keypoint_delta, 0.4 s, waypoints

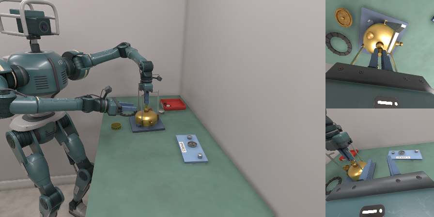R -133 388 938, 89 21 42, 42 0 -91, 40. L -80 442 1156, 0 100 0, 30 0 -95, 10. Base. Camera 590, 1 38 92, 100 -4 0

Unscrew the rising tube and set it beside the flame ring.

R500500500 L499500500510500523490500476
